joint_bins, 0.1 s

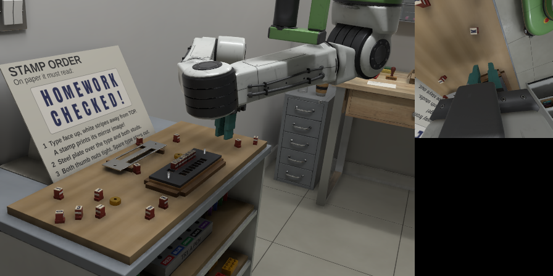R joints -62 80 92 129 -80 -95 38, 639 -10 82, 0 0 -100, -96 27 0, 21. Torso joints 373. Base. Camera 184 1010 487, 41 -84 -35, -88 -47 7

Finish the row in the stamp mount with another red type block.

143 126 127 128 130 127 118 57 128 128 128 128
